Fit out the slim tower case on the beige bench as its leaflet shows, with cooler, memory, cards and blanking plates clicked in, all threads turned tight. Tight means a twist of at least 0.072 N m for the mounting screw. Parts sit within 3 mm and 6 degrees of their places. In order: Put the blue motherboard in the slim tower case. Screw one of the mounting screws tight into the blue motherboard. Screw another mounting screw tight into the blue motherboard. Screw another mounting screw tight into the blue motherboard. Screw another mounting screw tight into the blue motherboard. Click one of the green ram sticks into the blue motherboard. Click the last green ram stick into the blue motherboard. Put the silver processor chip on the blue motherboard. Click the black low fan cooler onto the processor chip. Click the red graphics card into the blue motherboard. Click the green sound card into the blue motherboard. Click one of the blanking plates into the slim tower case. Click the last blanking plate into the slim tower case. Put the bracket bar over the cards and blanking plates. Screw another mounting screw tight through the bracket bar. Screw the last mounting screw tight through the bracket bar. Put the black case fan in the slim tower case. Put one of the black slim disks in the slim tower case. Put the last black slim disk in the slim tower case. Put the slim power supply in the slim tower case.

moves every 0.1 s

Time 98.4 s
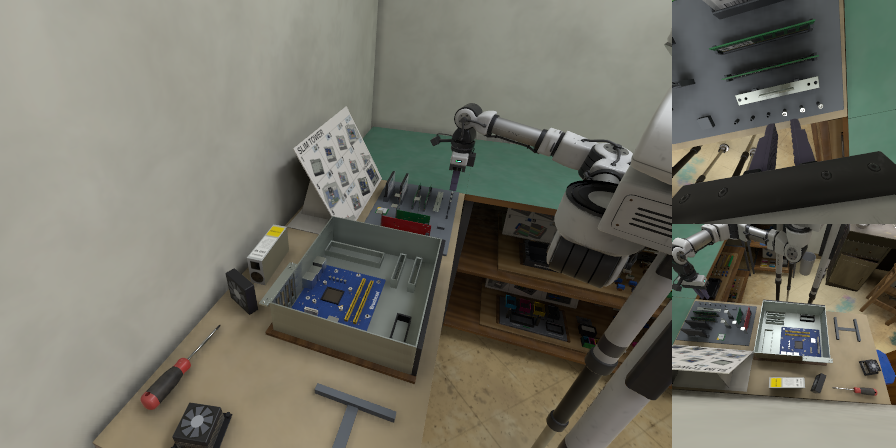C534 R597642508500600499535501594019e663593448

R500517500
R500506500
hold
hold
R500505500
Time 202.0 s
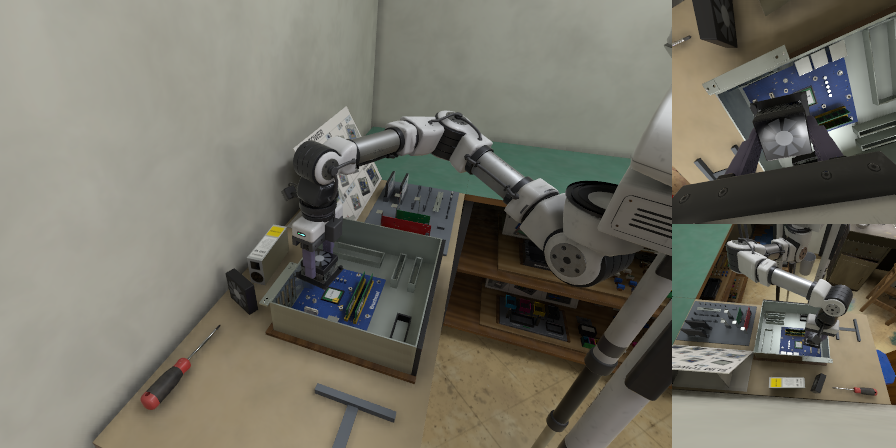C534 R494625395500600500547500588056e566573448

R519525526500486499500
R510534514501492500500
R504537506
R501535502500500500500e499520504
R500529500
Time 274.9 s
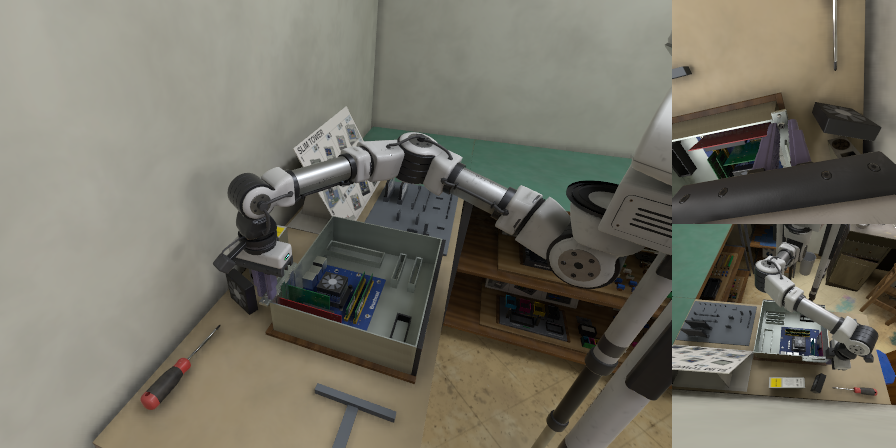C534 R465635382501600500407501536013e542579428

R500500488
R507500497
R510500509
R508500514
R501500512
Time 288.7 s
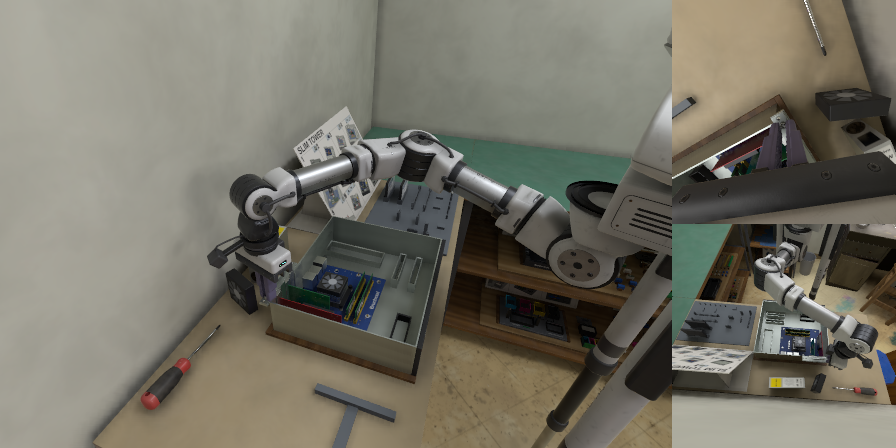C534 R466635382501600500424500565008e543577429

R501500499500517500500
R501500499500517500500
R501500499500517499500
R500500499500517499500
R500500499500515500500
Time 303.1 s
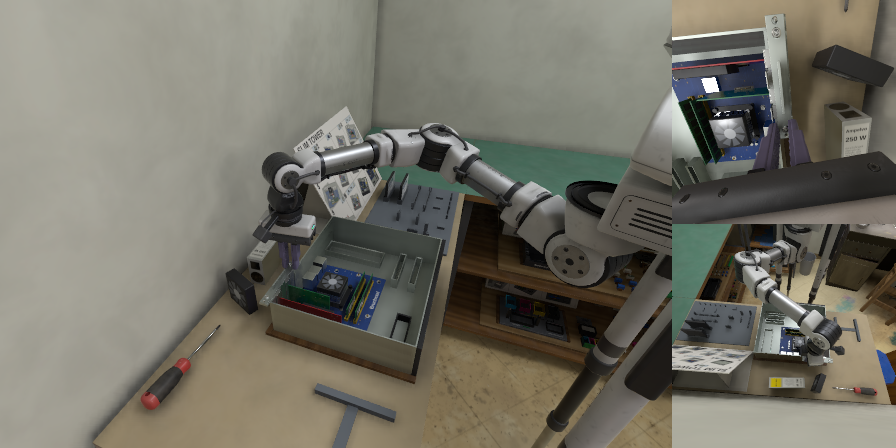C534 R475635406500600500403500523013e557578444

R503501510
R497500508
R493500501
R493501492
R497501488
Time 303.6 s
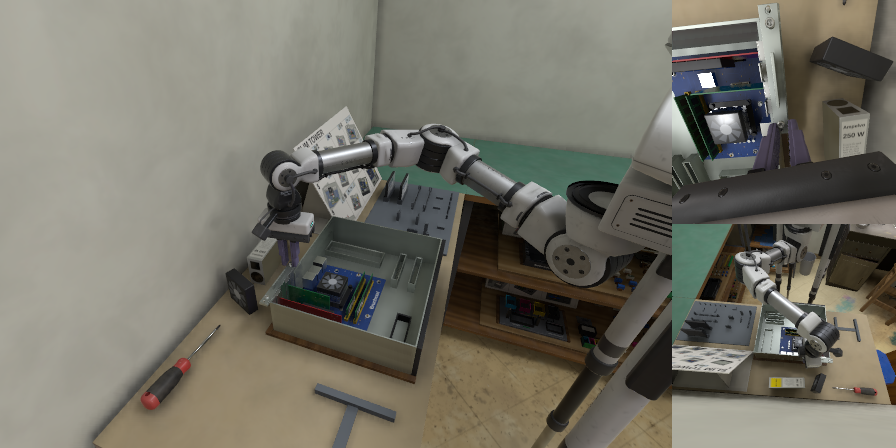C534 R474635407501600500403501523013e556579443

R503500491
R508500499
R508500508
R504500511
R497500509
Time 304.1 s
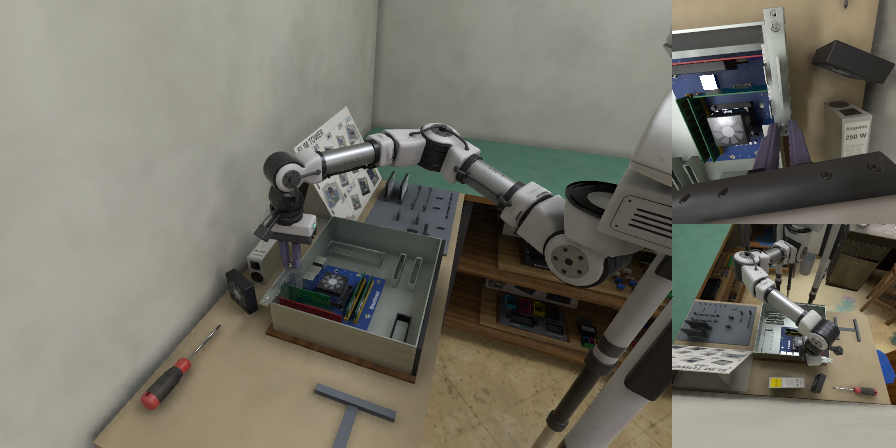C534 R475635407500600500403500523012e558579444

R493500502
R493500492
R497500488
R503500491
R508500499
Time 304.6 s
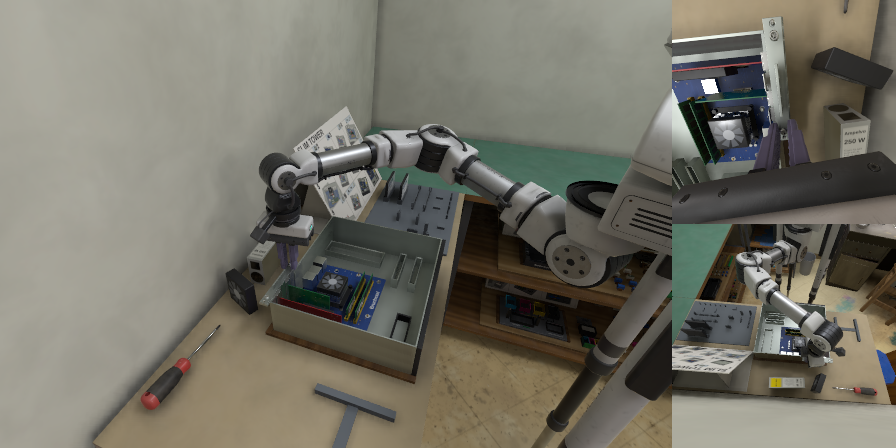C534 R474635405501600500403501523012e556579443

R508500509
R504500512
R497500509
R493500501
R493500492
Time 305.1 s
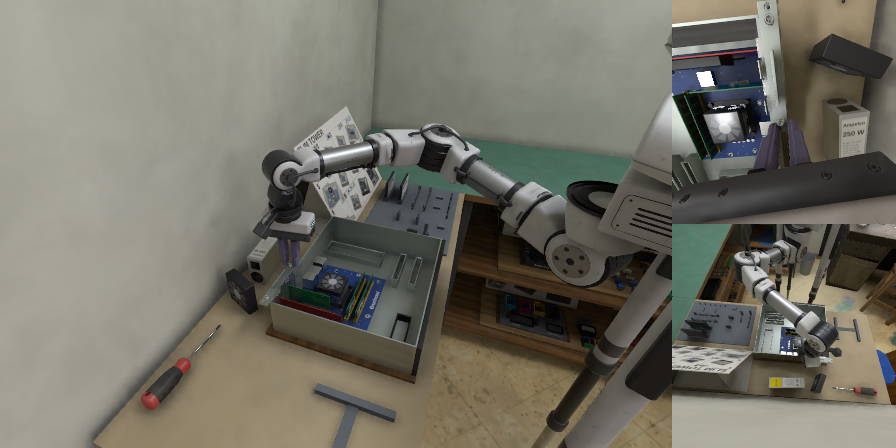C534 R475635408501600500403501523013e557579444

R497500488
R503500491
R508500499
R508500508
R504500511
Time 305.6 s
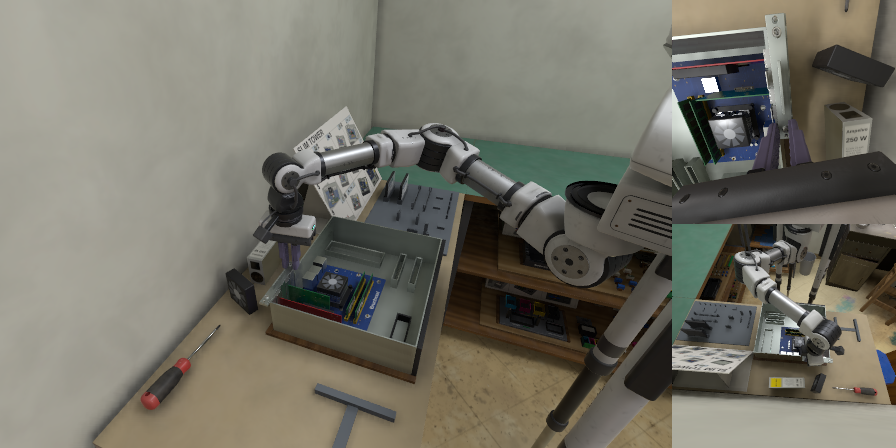C534 R475635406500600500403500523013e557579444

R497500509
R493500501
R492500492
R497500488
R504500492
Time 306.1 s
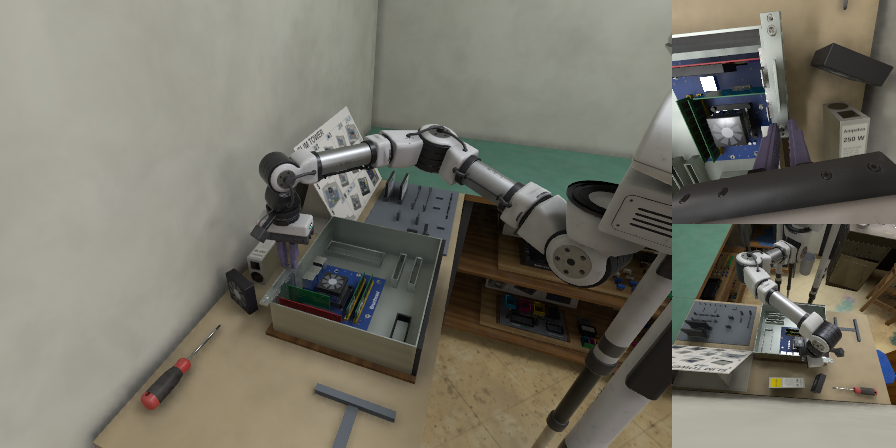C534 R474635406501600500403501523012e556579443

R508500499
R507500508
R504500511
R497500509
R493500501
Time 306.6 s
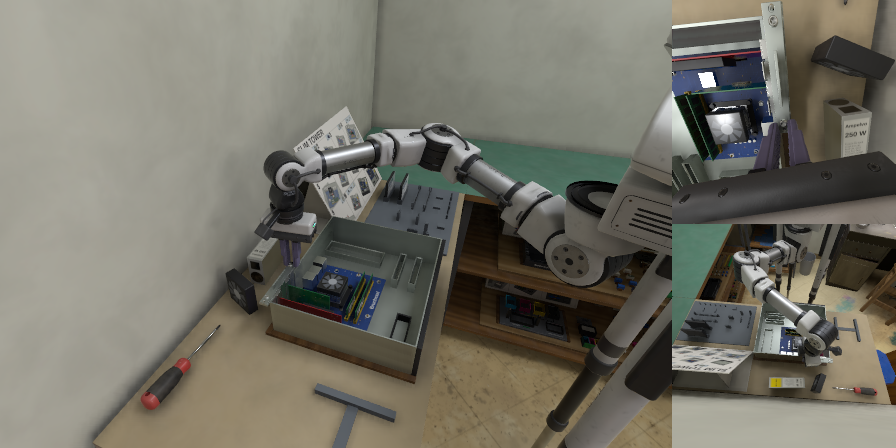C534 R475635408500600500403500523012e557579444

R493500492
R495500489
R500500495
R502500499
hold
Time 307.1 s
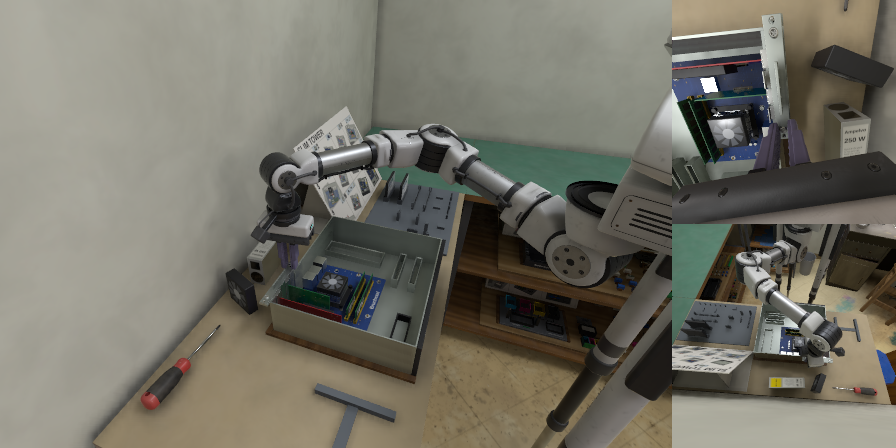C534 R474635406501600500403501523012e556579443

hold
hold
R503500498
R505500498
R506500503
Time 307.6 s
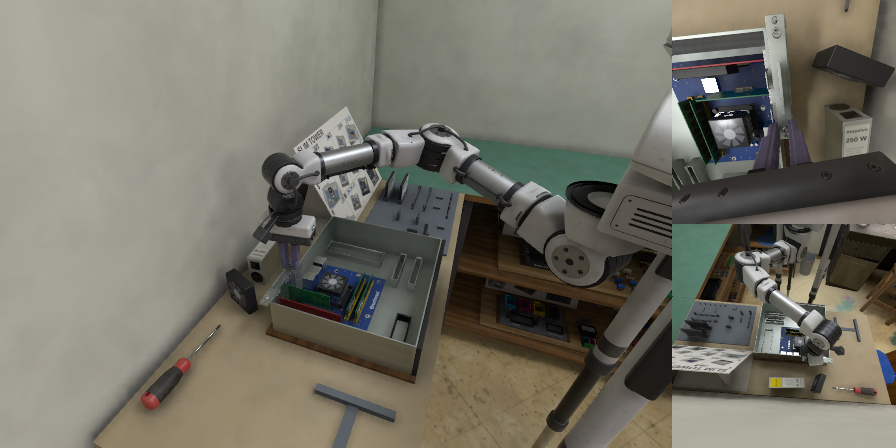C534 R475635406500600500403500523013e557579443

R506500509
R501500510
R495500506
R492500496
R494500489
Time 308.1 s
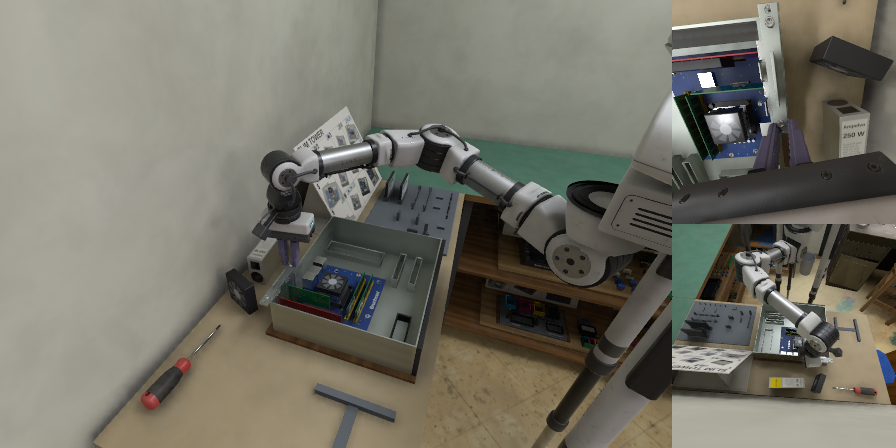C534 R474635407501600500403501523013e557579443

R500500489
R506500495
R508500504500500501500
R506500511
R501500510
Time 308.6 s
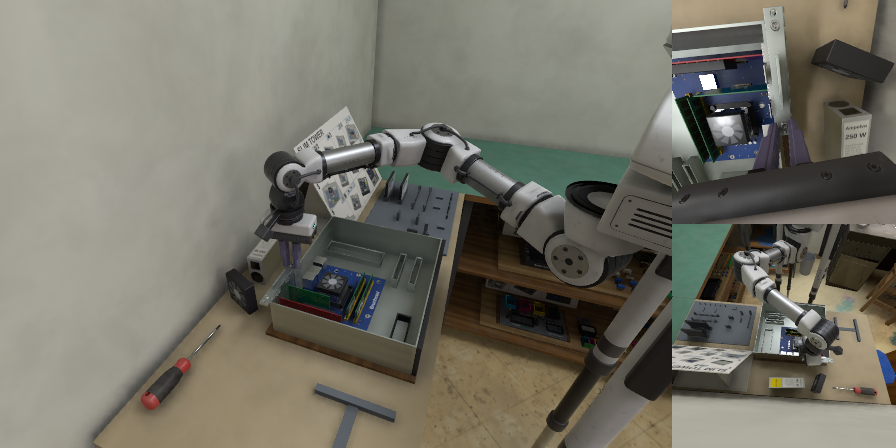C534 R475635408499600500403499523013e558579444

R495500506
R492500496
R494500489
R500500489
R506500495
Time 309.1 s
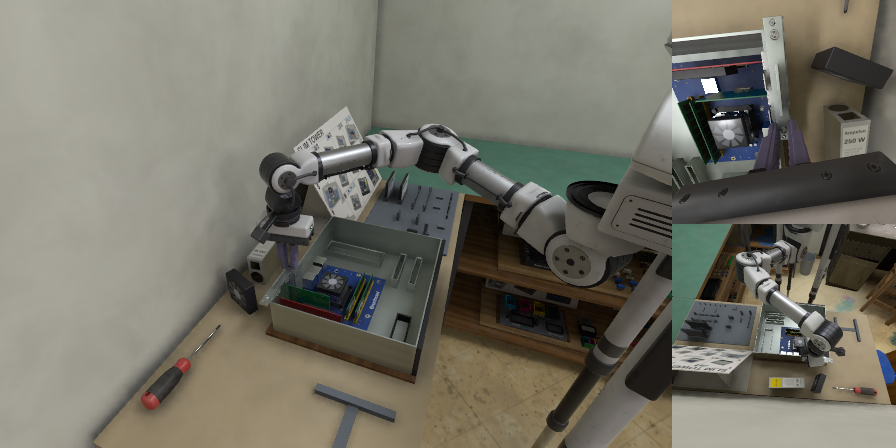C534 R475635405501600500403501523012e556579443

R508500504
R506500511
R501500510
R495500505
R492500496
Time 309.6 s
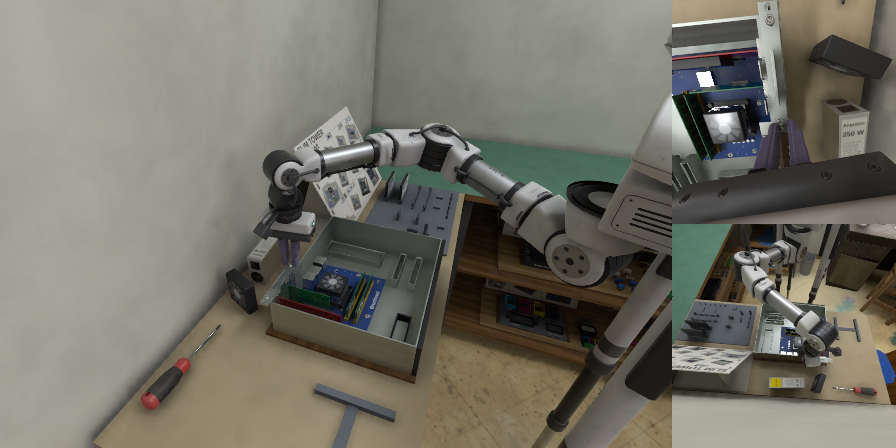C534 R475635408501600500403500523013e557579444

R494500490
R500500489
R506500494
R508500504
R506500511
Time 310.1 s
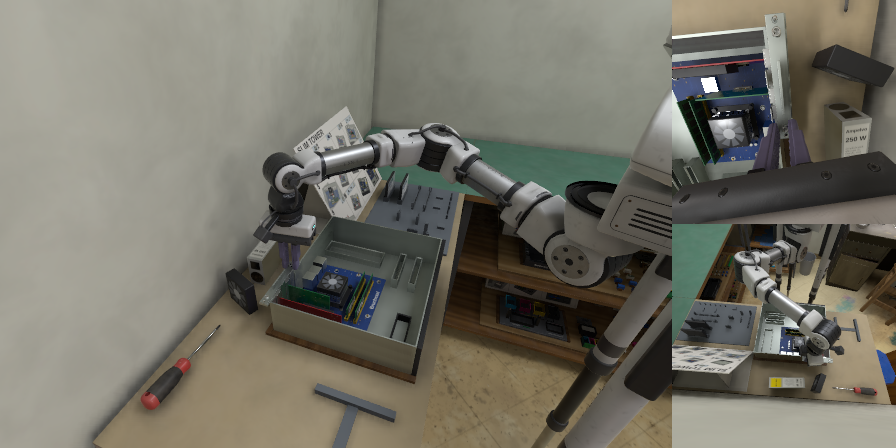C534 R475635406500600500403499523013e557579444

R501500510
R495500505
R492500496
R494500490
R500500490
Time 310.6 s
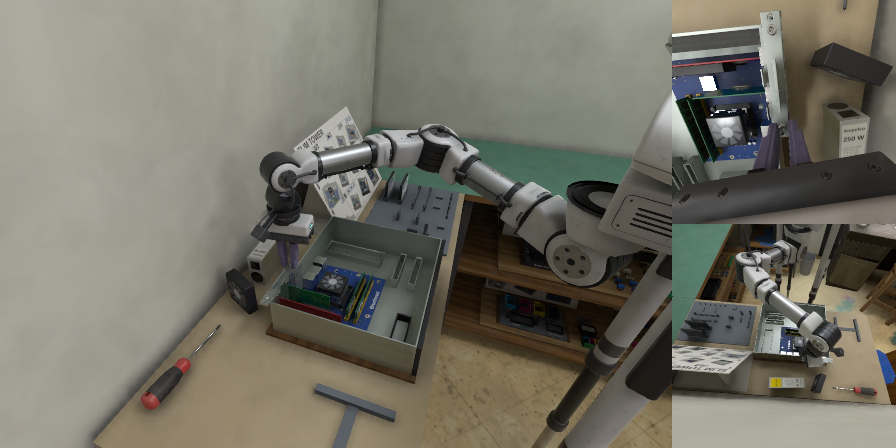C534 R474635406501600500403501522012e556579443

R506500495
R508500503
R506500510
R501500510
R495500506
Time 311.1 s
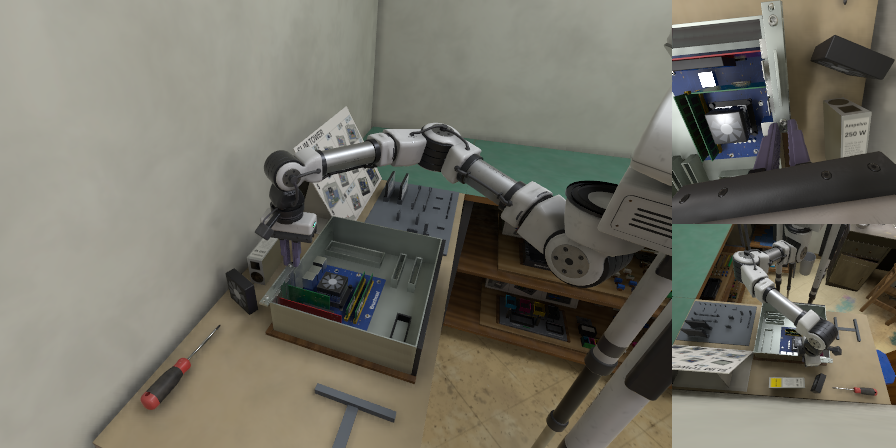C534 R475635408500600500403500523012e558579444

R492500497
R494500490
R497500491
R501500497
R502500500
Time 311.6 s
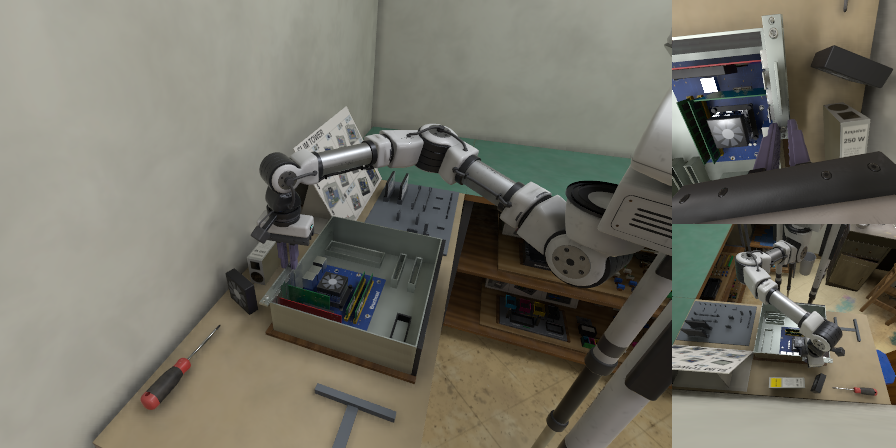C534 R474635406501600500403501523012e556579443

R502500501
hold
hold
R502500497
R504500496
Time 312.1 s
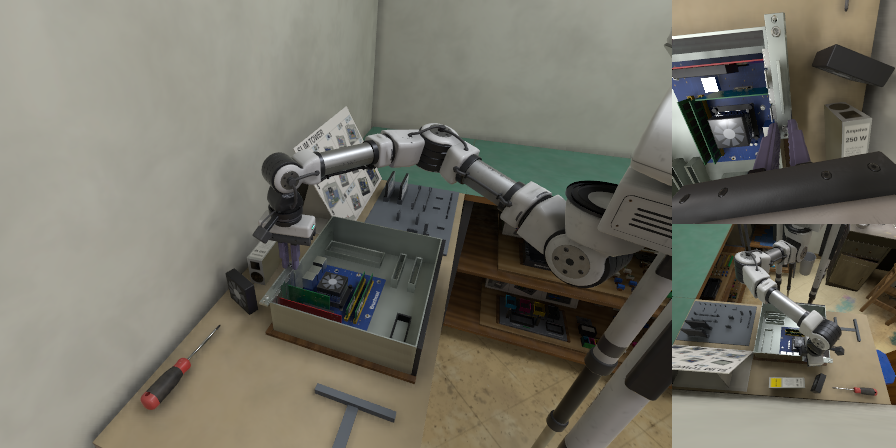C534 R475635406500600501403500523013e557579443

R505500503
R506500509
R501500510
R495500505
R492500496
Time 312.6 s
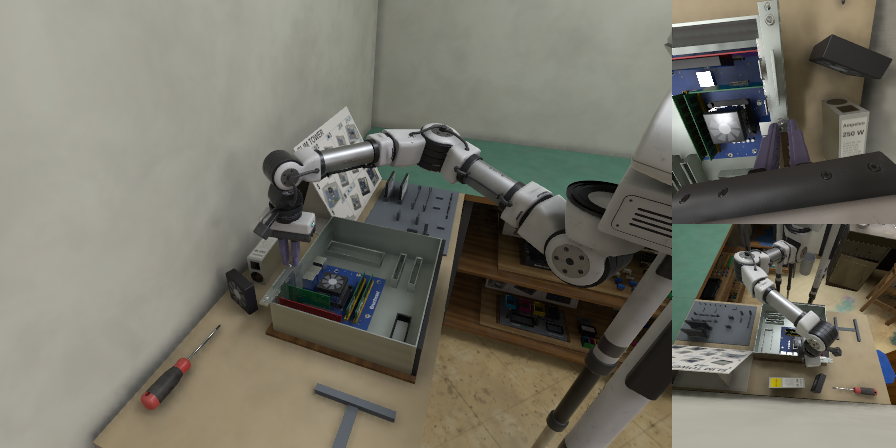C534 R475635408501600500403501523013e557579444

R494501489
R500500489
R506500495
R508500504
R506500511
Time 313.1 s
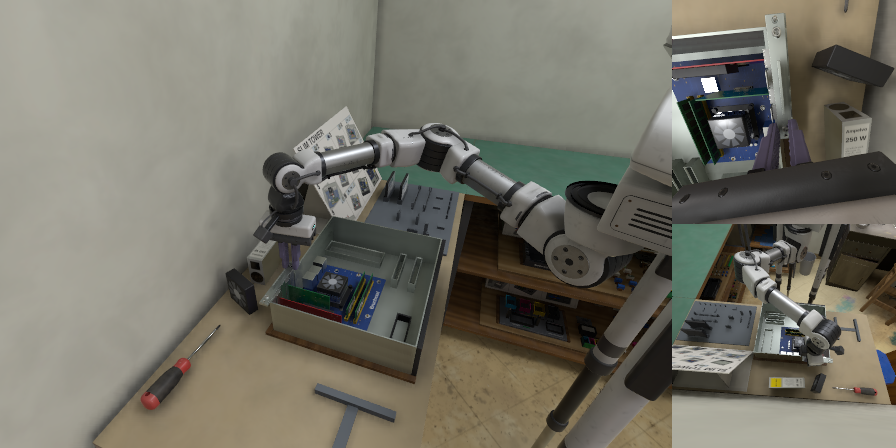C534 R475635406499600500403499523013e557579444

R501500510
R495500505
R492500496
R494501490
R500500489
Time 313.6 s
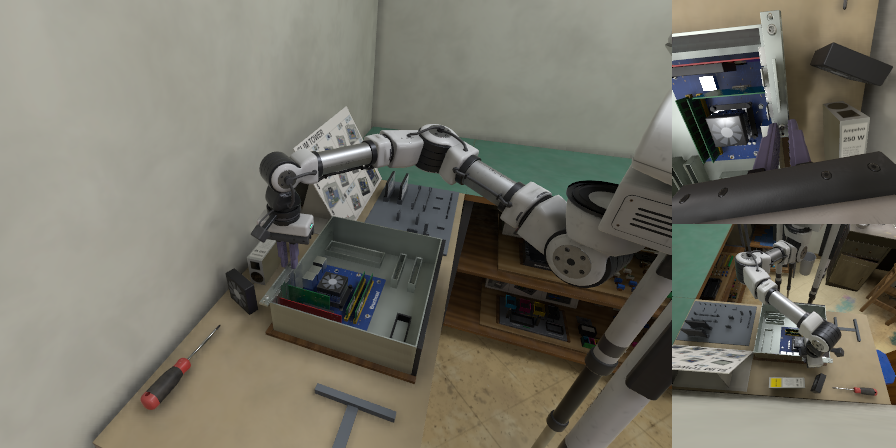C534 R474635406501600500403501523012e556579443

R506500495
R508500504
R506500511
R501500510
R494500505
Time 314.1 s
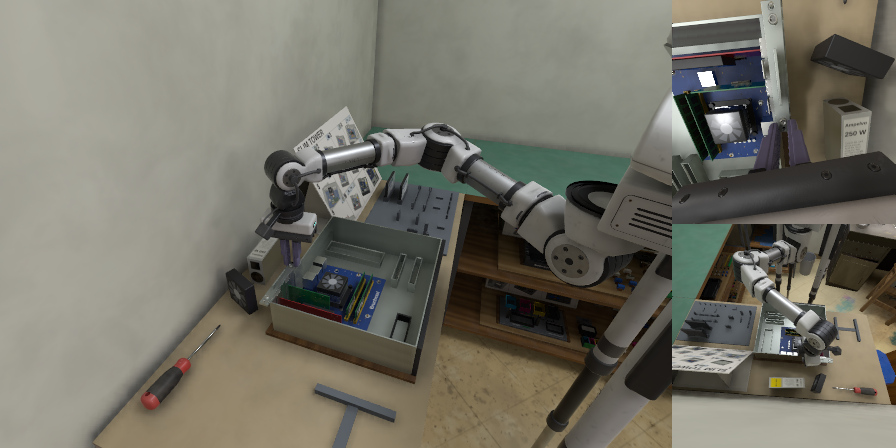C534 R475635408500600500403500523012e558579445

R492500496
R494501489
R500500489
R506500495
R508500504
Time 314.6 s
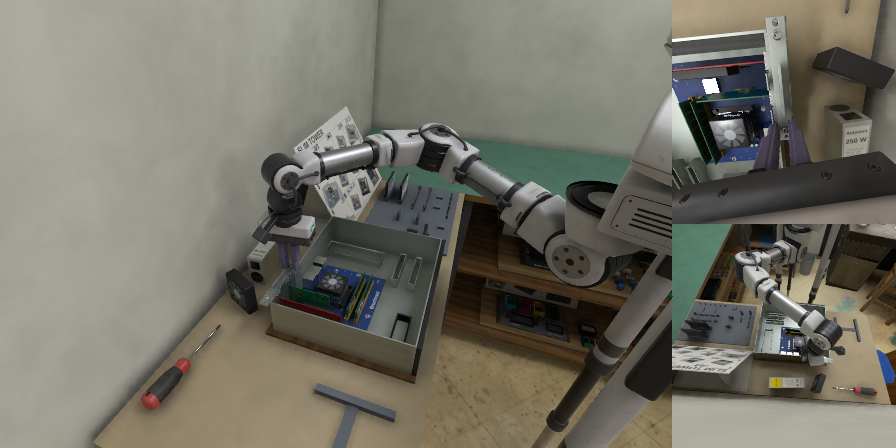C534 R475635405500600500403500522013e556579443

R506500511
R501500510
R495500506
R492500497
R494501490
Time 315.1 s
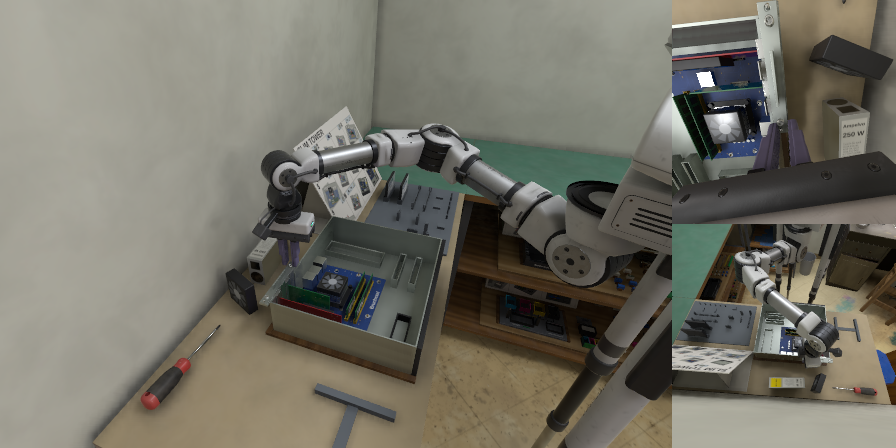C534 R475635408501600501403501523013e557579444

R497500490
R501501497500501501500
R503501501500507501500
R502500501500514500500
R500500499500517500500
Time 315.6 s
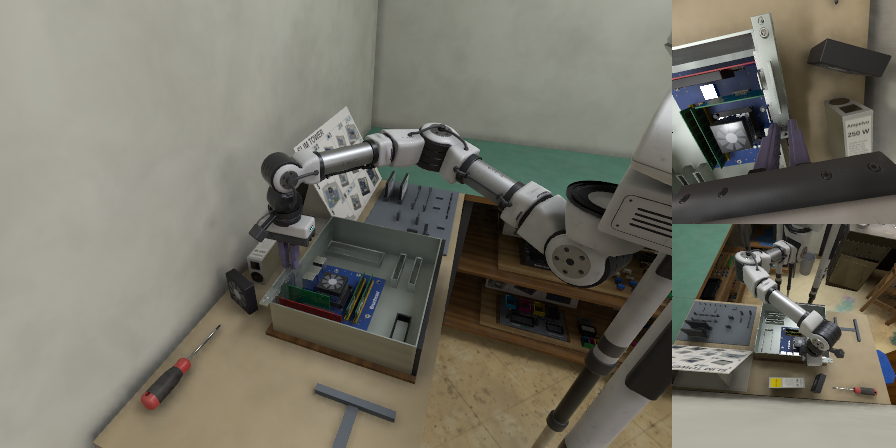C534 R475635406501600500406501535012e556578443

R498500498500517500500
R498500497500517500500
R497500497500517500500
R498500497500511500500
R498501497500504500488
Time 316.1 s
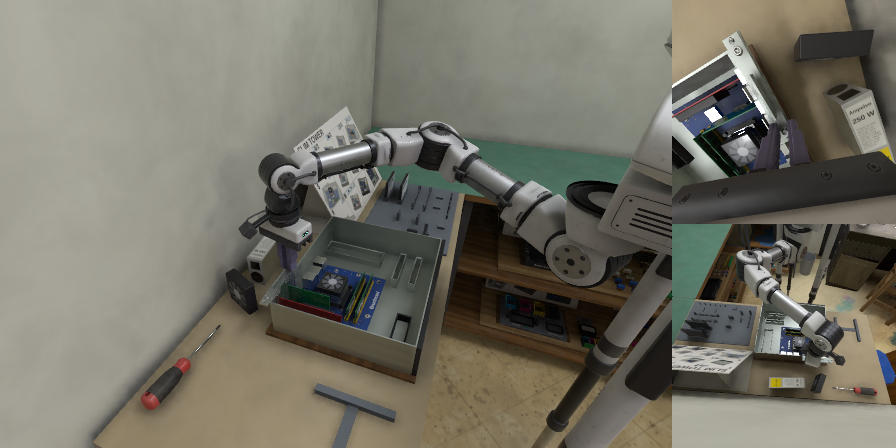C534 R474635405501600501418500558012e555577442

Re500504501
hold
hold
hold
hold
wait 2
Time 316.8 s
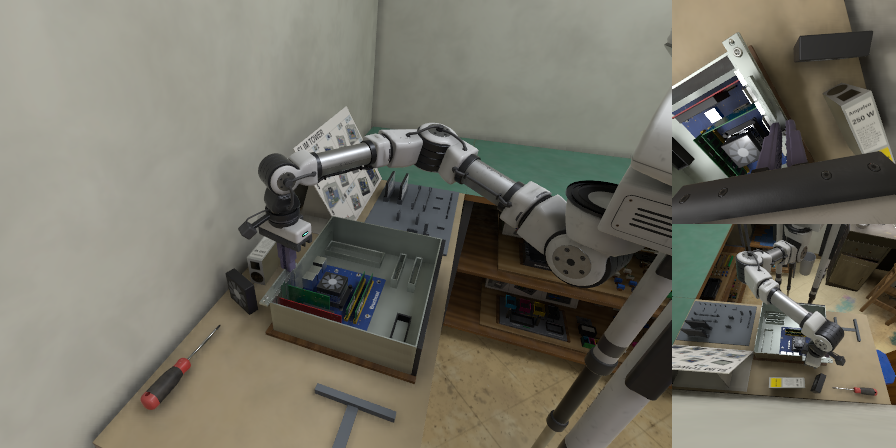C534 R474635405500600500418500557008e555578442

R500500500500504500500
R500500501500509500500
R500500501500511500500
R500500501500511500500
R500500500500508500500
